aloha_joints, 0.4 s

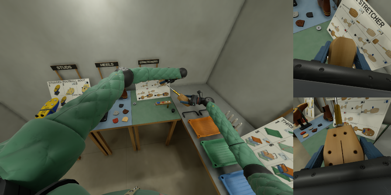R joints 27 33 -22 83 -76 56 -69, 888 -242 185, 39 88 -27, 91 -40 0, 88. L joints 84 1 -99 56 -133 106 120, 989 -32 300, 31 70 -64, 91 -42 -1, 56. Torso joints 818. Base. Camera 151 6 824, 74 11 -67, 14 -99 0
[1.461, 0.013, -1.735, 0.985, -2.320, 1.843, 2.090, 0.51, 0.465, 0.576, -0.389, 1.453, -1.333, 0.978, -1.208, 0.80, 0.818, 0.000, 0.000, 0.000]

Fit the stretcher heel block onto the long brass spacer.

[1.452, -0.015, -1.732, 0.949, -2.302, 1.859, 2.070, 0.42, 0.464, 0.575, -0.387, 1.453, -1.330, 0.978, -1.210, 0.71, 0.819, 0.000, 0.000, 0.000]
